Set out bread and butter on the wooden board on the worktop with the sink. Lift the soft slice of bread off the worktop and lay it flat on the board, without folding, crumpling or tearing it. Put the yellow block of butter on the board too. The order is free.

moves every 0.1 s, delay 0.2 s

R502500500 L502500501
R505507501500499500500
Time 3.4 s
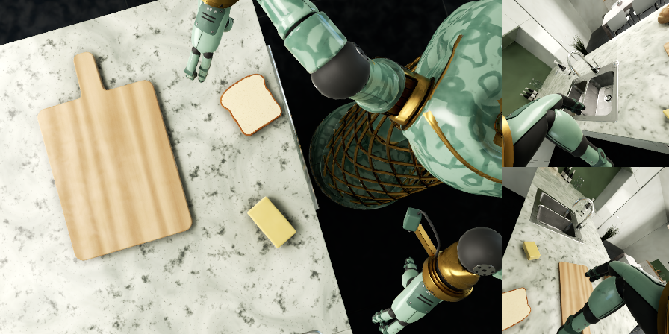C588 R487703307500600500452500412081t513490603i518589604m503590605e530662289 L555701213500600500548500588080t513510603i518411604m503411605e622666221

R508519502499497501500
R512531504498496501500
R515540505498495500500
R517546504498494500500e486508503
R517549504498493501500e479513504
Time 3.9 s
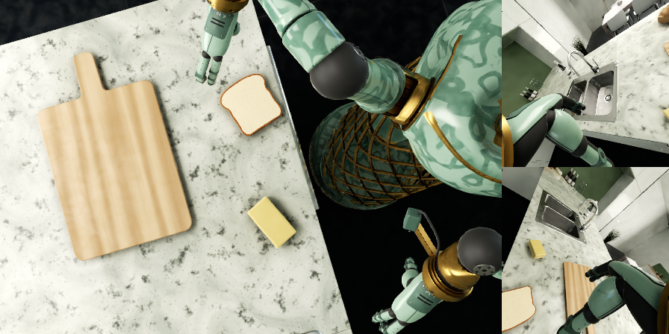C588 R490714308499600498456498410081t513490603i518589604m503590605e530662289 L556701213500600500548500588080t513510603i518411604m503411605e622666221

R517550505498493501500e474518506
R518550505498493501500e474520512
R517550505498493501500e473524515
R515551504498494501500e475526519
R512552504498494501500e475531520
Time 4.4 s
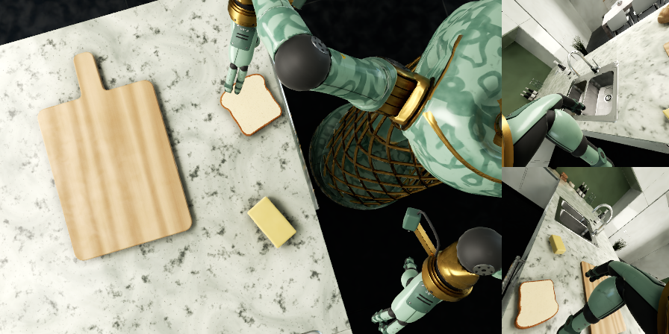C588 R500744310498600493470492405081t513490603i518589604m503590605e516672295 L555701213500600500548500588080t513510603i518411604m503411605e622666221

R510552503498494501500e477535521
R507547502499495501500
R504539501499496500500
R502529501500497500500
R502521501500498501500
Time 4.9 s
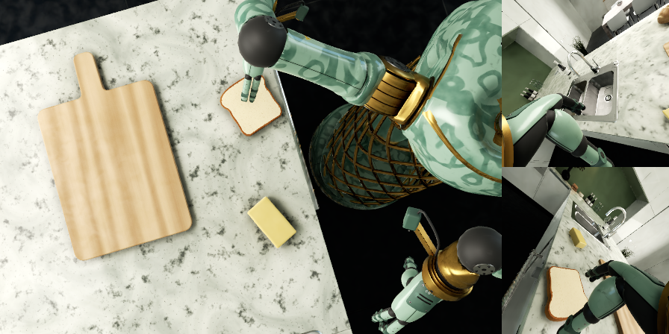C588 R503771311498599488479488403081t513490603i518589604m503590605e506689307 L555701214500600500548500588080t513510603i518411604m503411605e622666221

R502512500
R502504500500499500500
hold
hold
R501499500
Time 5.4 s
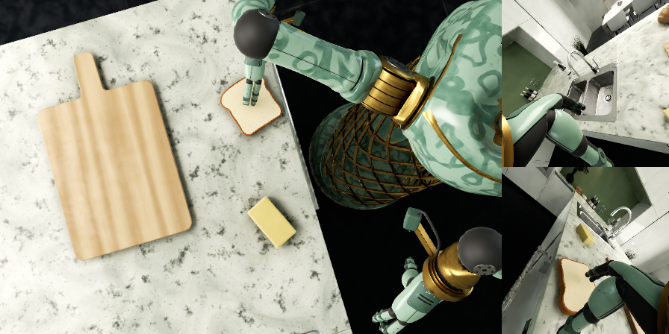C588 R504777312498599488482488402081t513490603i518589604m503590605e505693310 L556701213500600500548500588080t513510603i518411604m503411605e622666221

hold
hold
R502499501
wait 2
R502500500
R502503500499500501500 L502500500
R502507501498500501500
R501509501
R501508501498500500500
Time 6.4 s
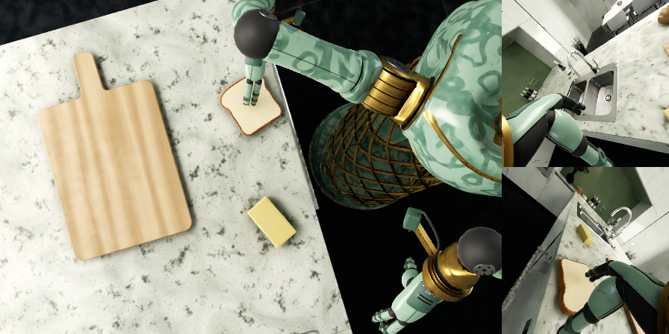C588 R504778312497599488482488402081t513490603i518589604m503590605e505694310 L556701213500600500548500588080t513510603i518411604m503411605e622666221

R501506501
R501504501499500501500
hold
R502500500
hold
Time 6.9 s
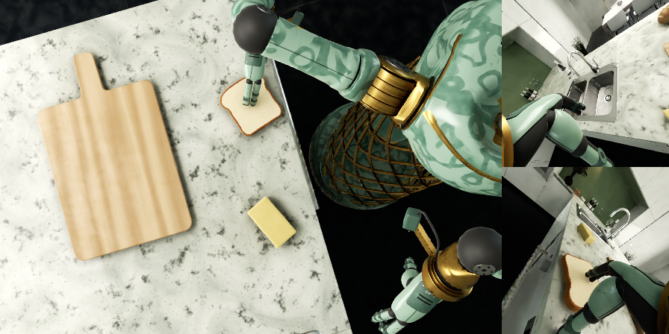C588 R503782312497599485482484403081t513490603i518589604m503590605e505698313 L555701213500600500548500588080t513510603i518411604m503411605e622666221

hold
R501501501
hold
R501501501
hold
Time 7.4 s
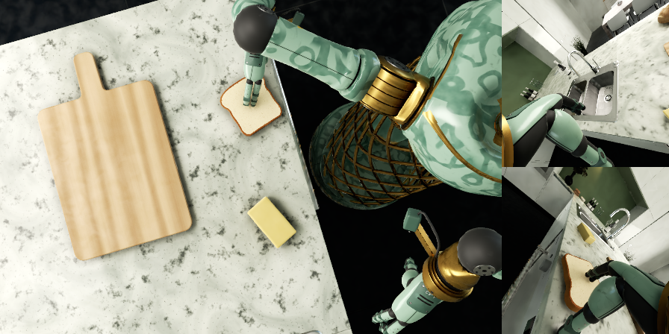C588 R503782312497599485482484403081t513490603i518589604m503590605e505698313 L556701213500600500548500588080t513510603i518411604m503411605e622666221

hold
R502500500503500499500
R502500499505501498500
R505500496504501499500
R510500494
R515499492500499500500
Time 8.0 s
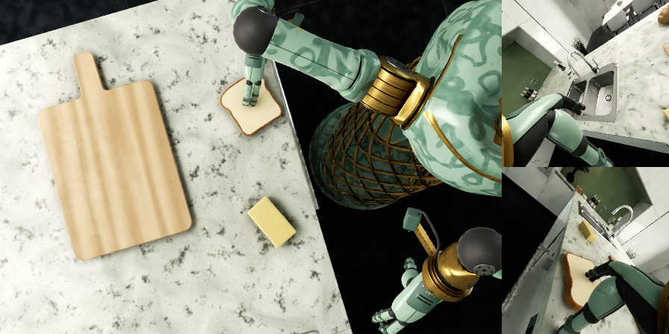C588 R504782312498599489481489402081t513490603i518589604m503590605e505697312 L555701213500600500548500588080t513510603i518411604m503411605e622666221

R518499489
R522500486
R525500485
R523500486
R520500488
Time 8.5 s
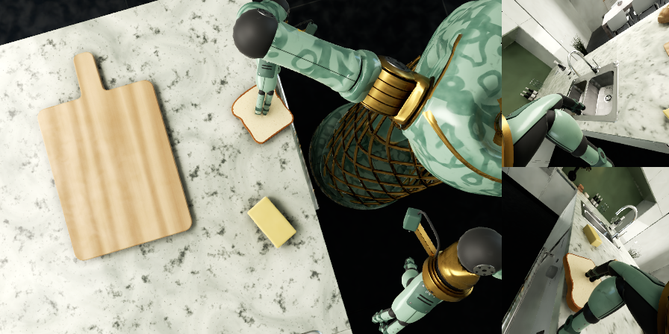C588 R511782307498600490481490402081t513490603i518589604m503590605e505695311 L556701213500600500548500588080t513510603i518411604m503411605e622666221

R516500491
R511499494
R507496497
R503493499
R501490500
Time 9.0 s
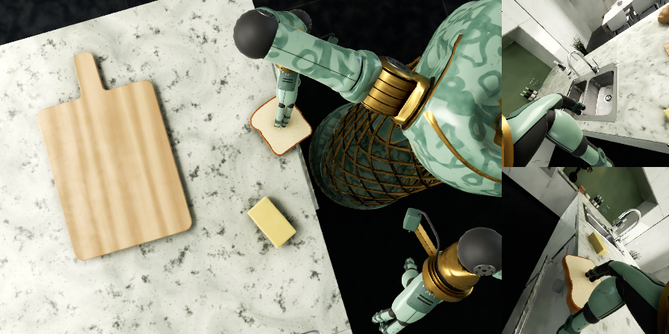C588 R521782301498600490481490402081t513490603i518589604m503590605e505695311 L556701213500600500548500588080t513510603i518411604m503411605e622666221

R502490500
R502494500
hold
hold
hold
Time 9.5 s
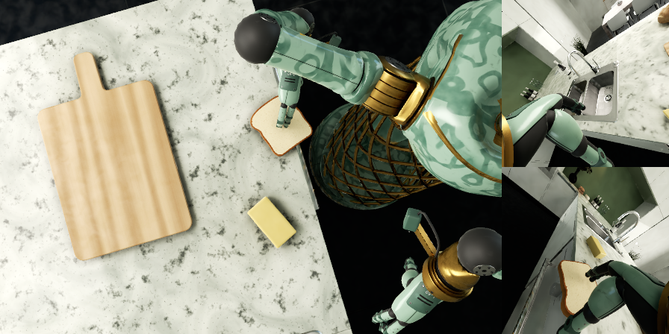C588 R521778300498600490481490402081t513490603i518589604m503590605e505691308 L556701213500600500548500588080t513510603i518411604m503411605e622666221

hold
hold
R502500501
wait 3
R504500501495502502500t500508501i500492501m500492500
R506500502491504503500t500512501i500488501m500488500
R507500502488505504500t500512501i500487501m500488500
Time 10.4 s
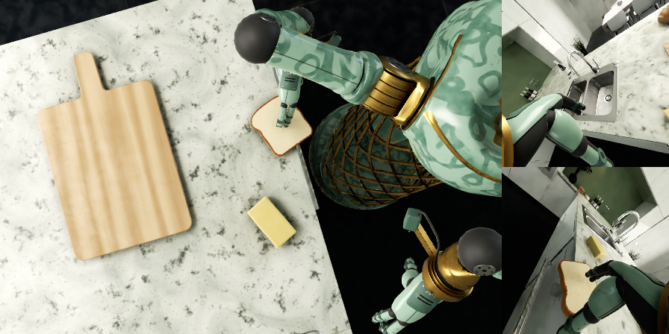C588 R521778300498599489481489402081t513490603i518589604m503589605e505692308 L556701213500600500548500588080t513510603i518411604m503411605e622666221

R508500501486505505500t500512500i500489500m500488500
R509500501485505505500t500511500i500489500m500488500
R509500502485506505500t500511500i500490500m500488500
R508501501485506505500t500505500i500498500m500498500
R508502501485505505500t501518497i500490498m500495499
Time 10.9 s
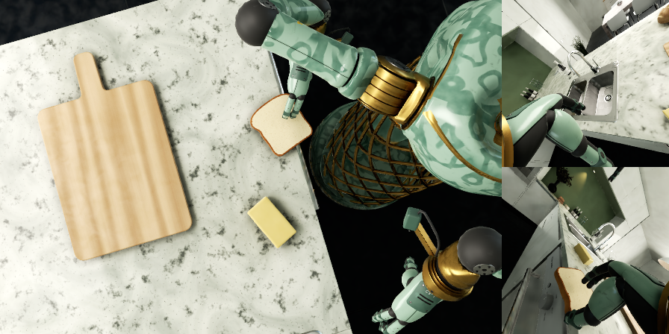C588 R525778300487592462473460412045t513510605i518567606m503568605e506707320 L555701214500600500548500588080t513510603i518411604m503411605e622666221

R508503500485505505500t500501500i500498500m500499500
R507504500485506505500t501513497i500488498m500492499
R506505501485506505500t499495501i500502501m500499501
R506507501486505506500i500503500
R504511499486505506500m500502500e518526512
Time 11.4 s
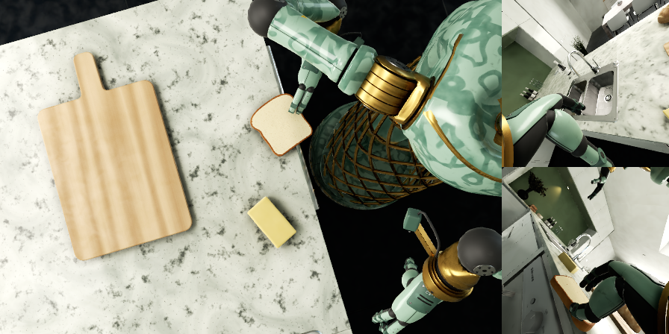C588 R527779299475577442470436429026t513522603i518558605m503562605e510721327 L556701213500600500548500588080t513510603i518411604m503411605e622666221

R501513497487506506500e521523513
R497510492490504506500t500499500e515515508
R494506487492502504500e507509502
R494503487495501502500e502504500
R495501489
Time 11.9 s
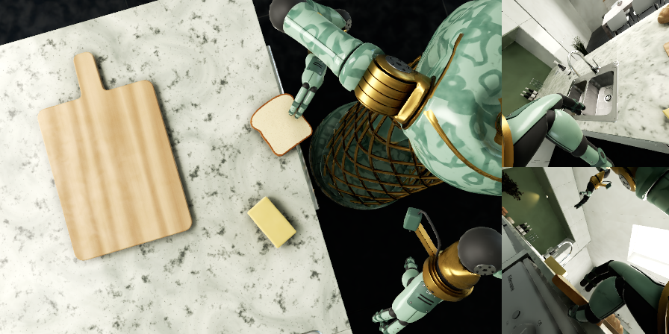C588 R527784296461558428473418449036t512515605i518564605m503564605e519734333 L556701214500600500548500588080t513510603i518411604m503411605e622666221

R498500494499500501500
hold
R502500501500500500500
hold
Rt500505500i500496500m500496500
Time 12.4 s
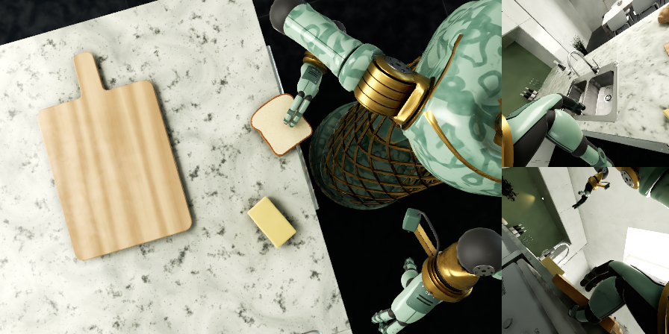C588 R524784293460554426474416453036t512515605i518564605m503564605e520735332 L555701213500600500548500588080t513510603i518411604m503411605e622666221

R501499500t500512500i500489500m500488500
Rt500512500i500489500
Rt500502500i500498500m500499500
Rt501506498i500497499m500499499
Rt500501500i500499500m500499500
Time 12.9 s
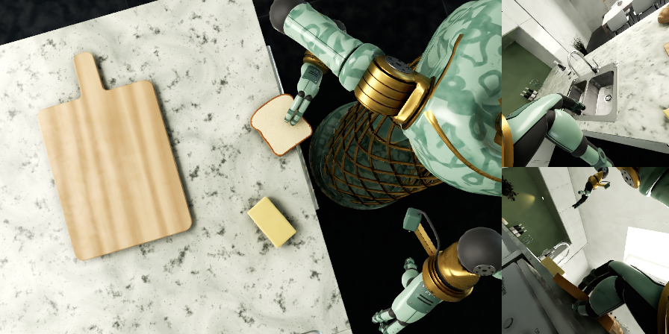C588 R525784293460555426474416452016t512525605i518554605m503554605e520735332 L555701213500600500548500588080t513510603i518411604m503411605e622666221

Rt500505499i500497500m500497500
Rt500504499i500497500
Rm500498500
hold
Ri500498499
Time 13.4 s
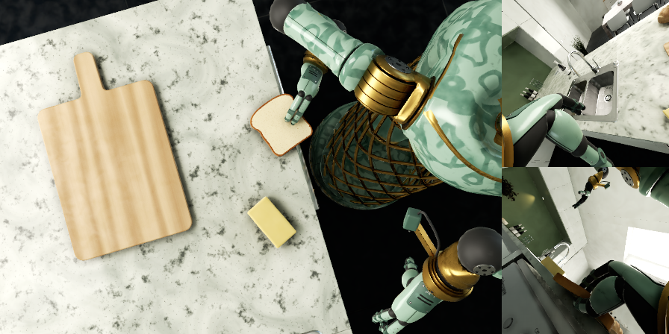C588 R525784293460554426474416452011t513529604i518552605m503553605e520735332 L556701213500600500548500588080t513510603i518411604m503411605e622666221

Rt500502500
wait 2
R500495500502499499500m500498499
R499489499504497498500
R498483498507495498500
R496477497509494497500t500502499i500499500
R492466494510493496500
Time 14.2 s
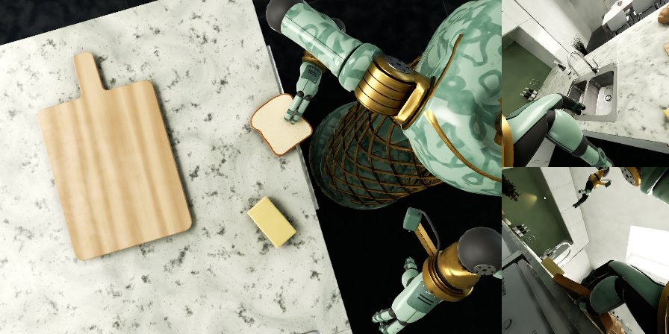C588 R524782292462557427473418449008t513531604i518550604m503551605e517732331 L556701213500600500548500588080t513510603i518411604m503411605e622666221

R487458491509492496500
R483455488507492497500t500501500
R479455486506493498500i500499500e488445453
R470464485504496499500e501446464
R460476487502499499500e510454479
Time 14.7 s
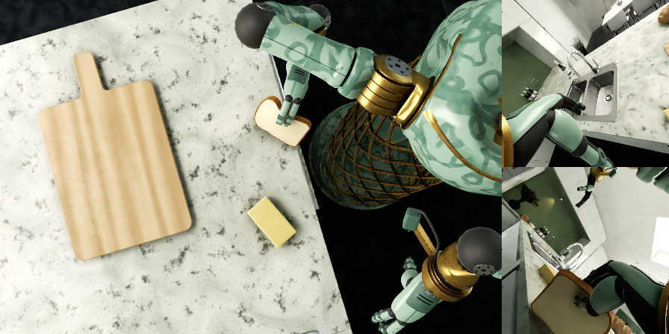C588 R517761288478573436477432430006t513532603i518550604m503551604e503701310 L555701213500600500548500588080t513510603i518411604m503411605e622666221

R453488490501502500500i500499500e510471488
R449496491500504501500e505486493
R448499490499505501500
R447499490499507501500m500499500
R448498489499509501500
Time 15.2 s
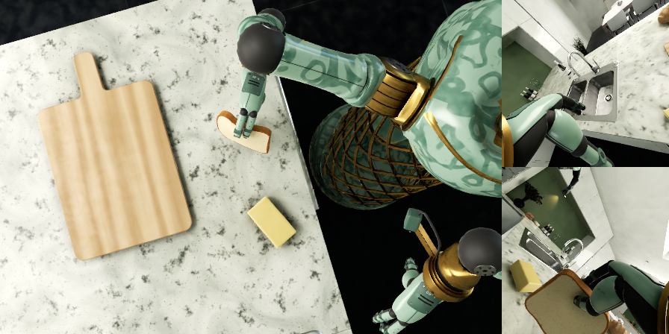C588 R496752281480577439476436427006t513532603i518550605m503551604e506687303 L556701213500600500548500588080t513510603i518411604m503411605e622666222

R449498489499511501500i500499499
R450499489499513502500
R450499489498515502500t500502500i500499500
R451499490498518502500
R452499491498519503500
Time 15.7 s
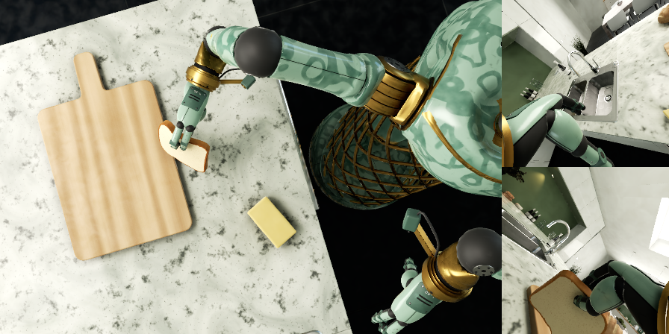C588 R466752275470576443465435432006t513532603i518549604m503550604e506688302 L555701213500600500548500588080t513510603i518411604m503411605e622666221

R453499491497520503500i500498499m500499500
R454498490497520503500
R457498491498519502500i500499500
R460498492498518502500
R465498493498516502500t500501500
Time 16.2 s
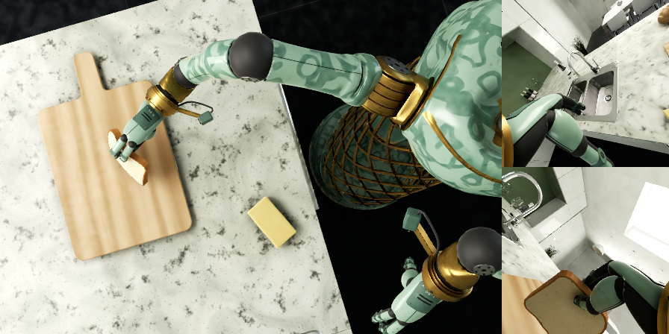C588 R439752269449573453448431450004t513532604i518548604m503550605e503693301 L555701213500600500548500588080t513510603i518411604m503411605e622666221

R472498496498513502500t500499500
R479498498498510502500i499500500
R486497499498507502500
R494497500499504501500i500501500
hold
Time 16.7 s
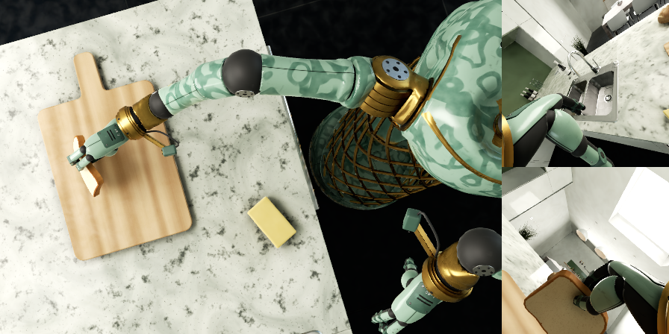C588 R420753265438570466438429466006t513531604i518549605m503549605e501702297 L555701213500600500548500588080t513510603i518411604m503411605e622666221

hold
Ri500499500
Rt500502500
Ri500498500
R503498501i500499500
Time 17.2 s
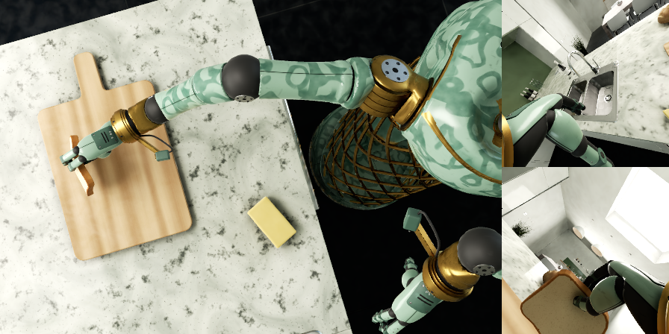C588 R418752265436570468438428469006t513531604i518550605m503549605e500703296 L556701213500600500548500588080t513510603i518411604m503411605e623666221

R504497501t500501500
hold
hold
hold
Rt500500499m500500501
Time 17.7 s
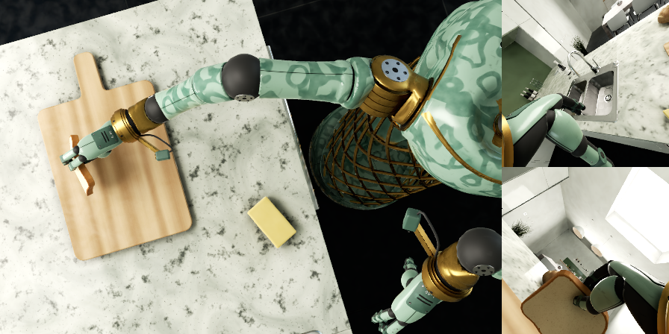C588 R418752265436570468438428469006t513531604i518549605m503549605e500703296 L555701213500600500548500588080t513510603i518411604m503411605e622666221

hold
R504500501
R507506503t500500501
R510514504
R513520505
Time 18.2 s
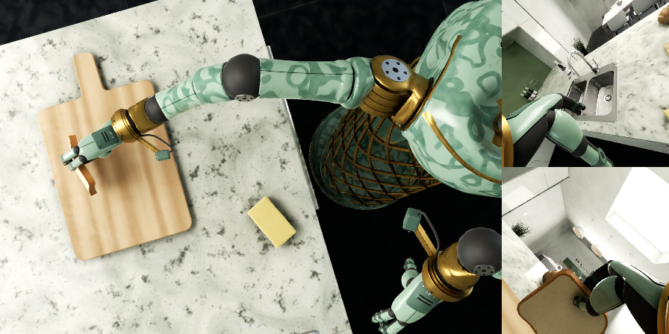C588 R418752265436570468438428469006t513531604i518549605m503549606e500703296 L555701213500600500548500588080t513510603i518411604m503411605e622666221

R516522507t500501500m500499500
R520523509t500502499
R523522511
R525521512
R524520511
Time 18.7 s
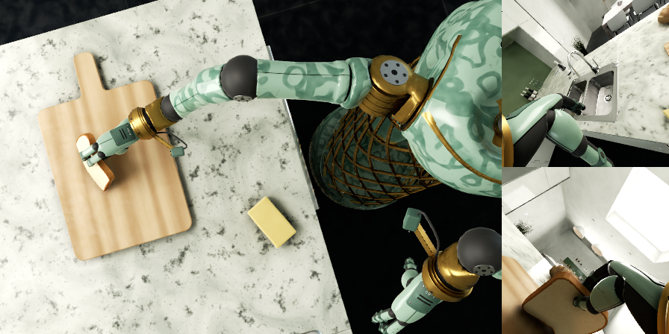C588 R425764268436569468438428469006t513531605i518549605m503549606e500708297 L555701213500600500548500588080t513510603i518411604m503411605e622666221

R521518510
R517514508
R513510506t500501500
R509506504
hold
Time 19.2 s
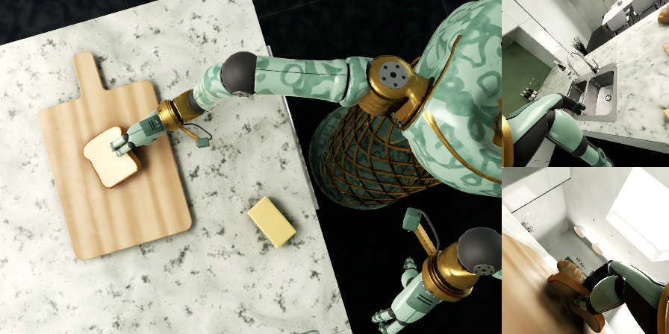C588 R436775274436569468438428469005t513531604i518549605m503549606e500712300 L555701213500600500548500588080t513510603i518411604m503411605e622666221

R503499501
hold
hold
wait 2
R501499499
hold
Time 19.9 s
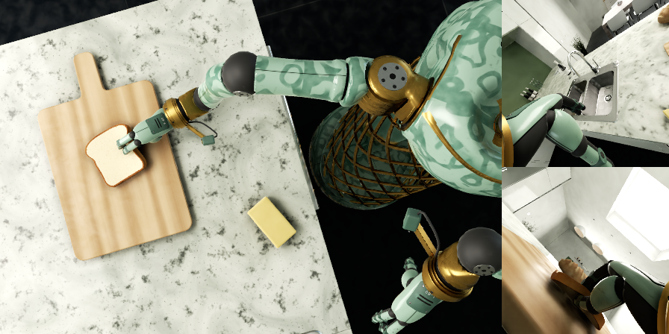C588 R437777275436570468438428469005t513531604i518549605m503549606e500714300 L555701213500600500548500588080t513510603i518411604m503411605e622666221

hold
R503494501
R504490501t500494501i500506501m500506501
R505488502t500479502i501520502m500519502
R508487504t500467500i500531500m500529500
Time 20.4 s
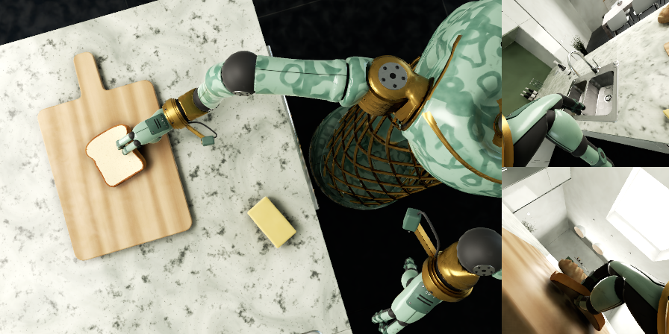C588 R437776275436570468438428469006t513531604i518549605m503549606e500713300 L555701213500600500548500588080t513510603i518411604m503411605e622666221

R513486506t500471499i500528499
R518484505501500500500m500518498
R522482497503499498500
R526480488506498496500
R532481481508497494500
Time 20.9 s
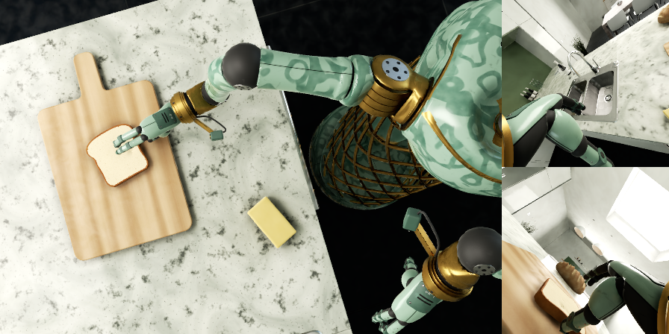C588 R443768277436570468437429468073t513497605i518583606m503581606e500704301 L555701213500600500548500588080t513510603i518411604m503411605e622666221

R538484477509497492500
R542490475510497491500
R544496474510497491500
R544499474510497492500
R543500474510497492500
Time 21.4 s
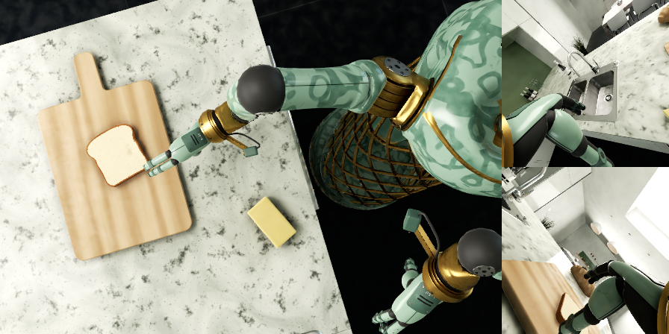C588 R463761265448583479430445454076t513495605i518584605m503584605e507686288 L556701213500600500548500588080t513510603i518411604m503411605e622666221

R543500473509497491500
R544500473509496491500
R544500474510496491500
R543500474509497491500
R543504474509497492500
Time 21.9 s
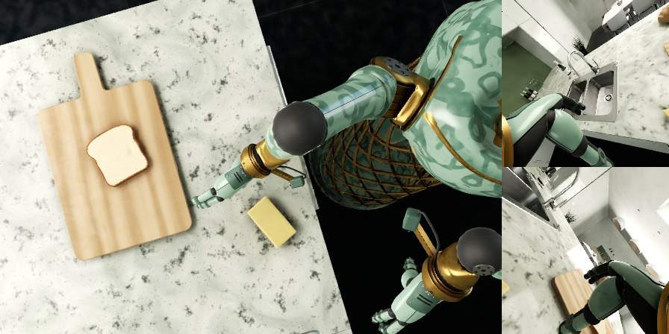C588 R489761250464593495426468441076t513495605i518584605m503584605e523674270 L555701213500600500548500588080t513510603i518411604m503411605e622666222

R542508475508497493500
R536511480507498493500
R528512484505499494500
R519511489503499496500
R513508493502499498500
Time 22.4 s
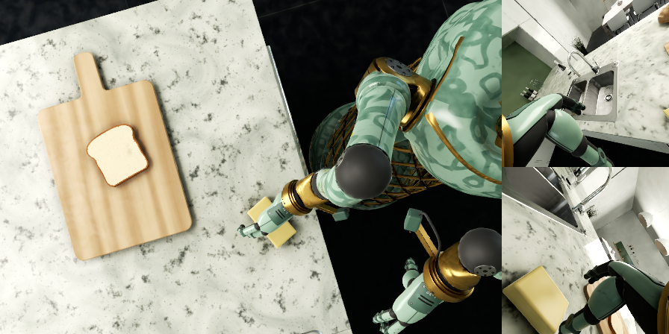C588 R510766238476597507426487435076t513495605i518584605m503584605e541672257 L556701213500600500548500588080t513510603i518411604m503411605e622666222

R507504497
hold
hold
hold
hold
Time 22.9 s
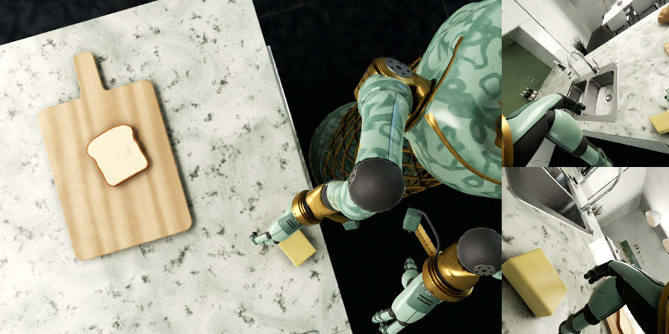C588 R513768236478597509426490434076t513495605i518584605m503584605e544674254 L556701213500600500548500588080t513510603i518411604m503411605e622666222

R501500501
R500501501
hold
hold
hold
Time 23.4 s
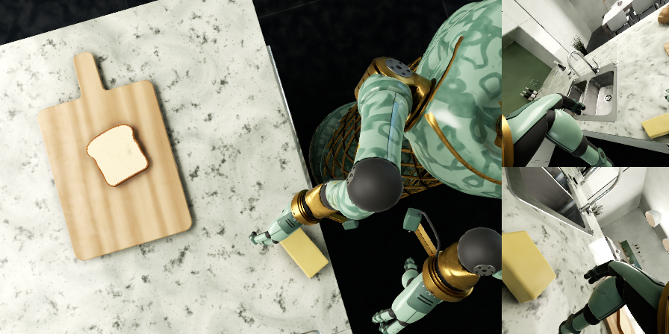C588 R513768236478597509426490434076t513495605i518584605m503584605e543674254 L556701213500600500548500588080t513510603i518411604m503411605e622666222

R507500496497500498500
R513500491493500495500
R517501486490500492500
R520502483488500491500
R521502482486500491500
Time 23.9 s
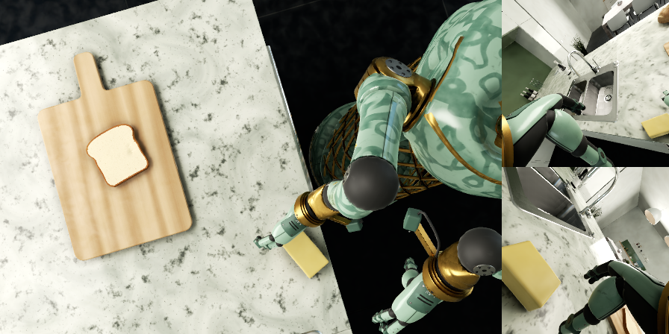C588 R516768233483599502425489434076t513495605i518584605m503584605e542674255 L556701213500600500548500588080t513510603i518411604m503411605e622666222

R521503482486501491500
R520507484488501491500
R517512486490500492500
R511517492494500496500
R505520498498500499500
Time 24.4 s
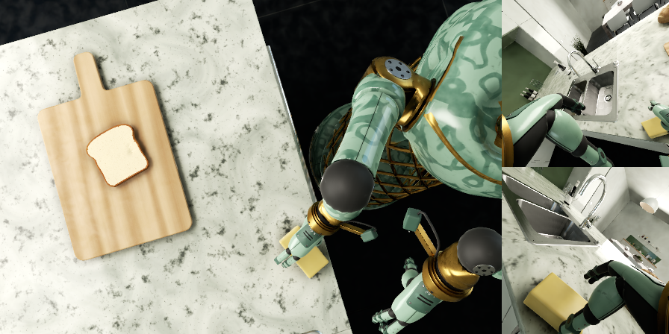C588 R528772221502597477422487438076t513495605i518584605m503584605e533681253 L556701213500600500548500588080t513510603i518411604m503411605e622666222

R502517500e491520493
R501512501e494514496
R501506502
hold
hold
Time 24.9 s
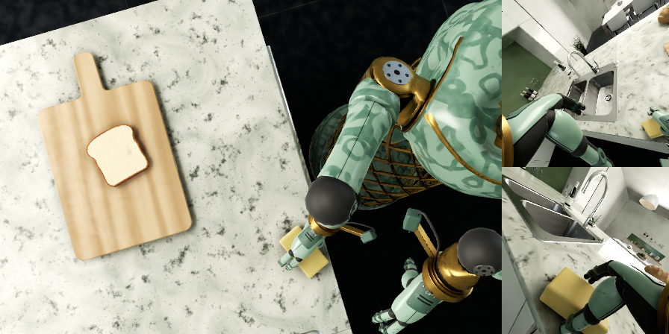C588 R529780220503597476422487439076t513495605i518584605m503584605e531689249 L555701213500600500548500588080t513510603i518411604m503411605e622666222

hold
Rt500504500i500496500m500496500
Rt500512500i500488500m500488500
hold
Rt500510500i500490500m500488500
Rt500499500i500501500m500500499
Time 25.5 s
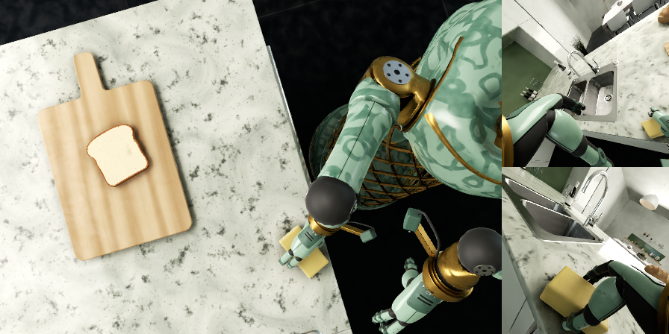C588 R529780221503597476422487439061t513503605i518576606m503576606e531690249 L556701213500600500548500588080t513510603i518411604m503411605e622666222

Rt500503500i500499500m500501500
Rt500508500i500497500m500500499
Rt500511500i500493500m500496500
R501499500t500511500i500493500m500495500
R500493501t501510499i500492499
R499485501
R498475502t501510499m500496499
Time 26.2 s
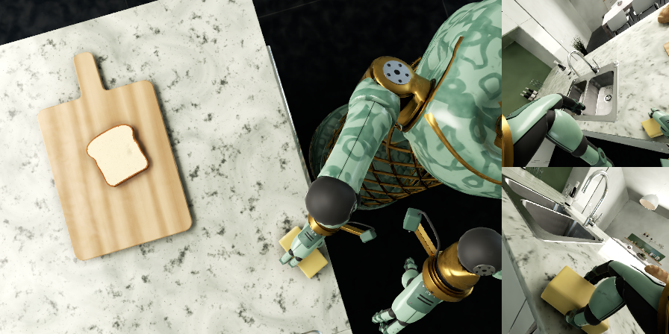C588 R529780220503597476422487439051t513508605i518571606m503572605e531690249 L556701213500600500548500588080t513510603i518411604m503411605e622666222

R494468504499501500500
R479471509499504500500
R463478513500506500500
R454488516500507500500
R450496517500508501500
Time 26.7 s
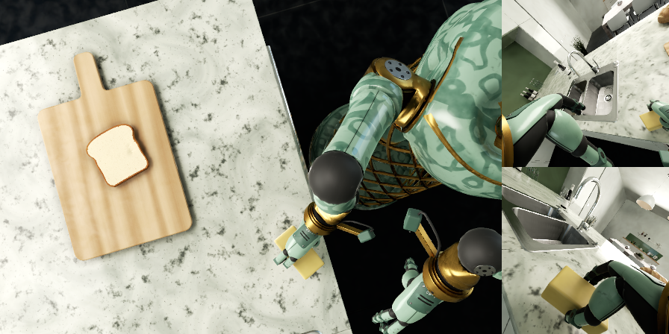C588 R523767222502597475420486441049t513508605i518569605m503570605e530677259 L556701213500600500548500588080t513510603i518411604m503411605e622666222

R450500517500508501500
R451500517500508501500
R451499517500508501500
R451498517500508501500
R451498517500508501500
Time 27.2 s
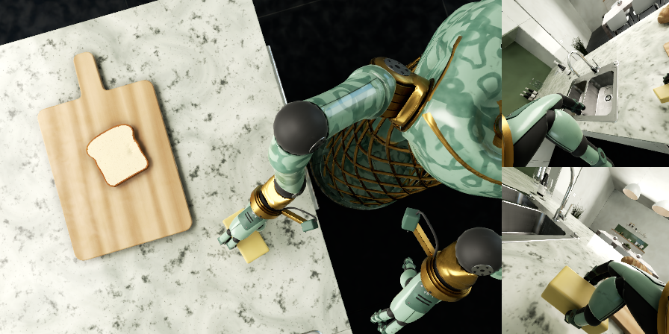C588 R496765231499597475413487453049t513508605i518569605m503570605e518675274 L555701213500600500548500588080t513510603i518411604m503411605e622666222

R451498517500508501500
R451499517500508501500
R452501516500508501500
R459506513500507501500
R469510510500505501500
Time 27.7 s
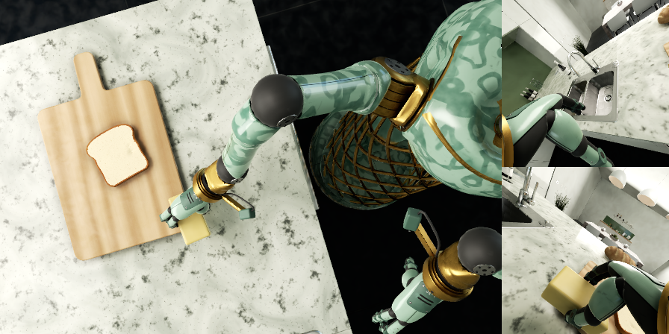C588 R467765240496597475407487466049t513508605i518569605m503570605e511680284 L555701213500600500548500588080t513510603i518411604m503411605e622666222

R480510507500504501500
R489509505
R497505502500501501500
R501500501
hold
